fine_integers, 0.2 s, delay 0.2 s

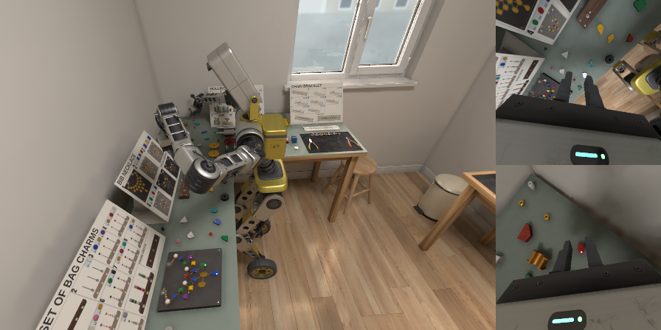R 471 -741 49, 48 -37 -80, -61 -79 0, 25. L 340 213 318, 0 -1 -100, -87 -49 1, 24. Base. Camera 91 957 877, -3 -78 -63, -100 4 -1
47116,-74071,4948,26486,-9004,8960,2545,34012,21259,31764,27041,-15845,13,2427,0,0,0

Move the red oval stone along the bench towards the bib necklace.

47036,-74132,1682,26442,-9331,8866,2545,34028,21263,31757,27040,-15843,11,2427,-15,0,1
